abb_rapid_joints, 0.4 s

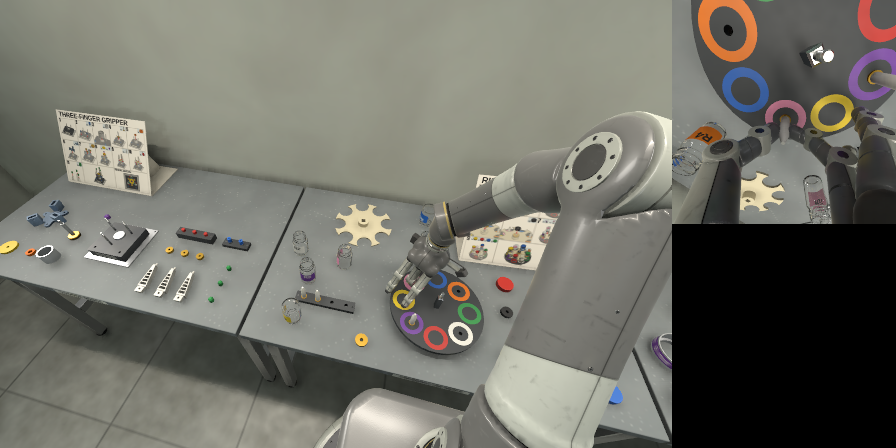R joints 15 34 22 119 -25 30 -138, 542 57 83, 6 8 -99, -86 52 -1, 8, tips 0 -16 175, 30 97 176, 0 14 176, -30 97 176. Torso joints 748. Base. Camera 15 176 855, 64 17 -75, 25 -97 0
MoveAbsJ [14.8,33.9,22.0,118.7,-24.7,30.5,-138.3], vmax, fine, tool0;
g_MoveTo 7.5;
Set_thumb [0.0,-16.3,175.0];
Set_index [30.3,96.6,176.0];
Set_middle [0.0,14.5,176.0];
Set_ring [-30.3,96.6,176.0];
Set_torso [747.6];
Set_base [0.0,0.0,0.0];

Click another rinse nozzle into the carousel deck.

MoveAbsJ [14.8,33.9,22.0,118.8,-24.7,30.3,-138.3], vmax, fine, tool0;
g_MoveTo 12.3;
Set_thumb [0.0,-19.9,175.2];
Set_index [30.3,96.3,176.1];
Set_middle [0.0,17.2,176.4];
Set_ring [-30.3,96.3,176.1];
Set_base [0.1,0.0,0.0];
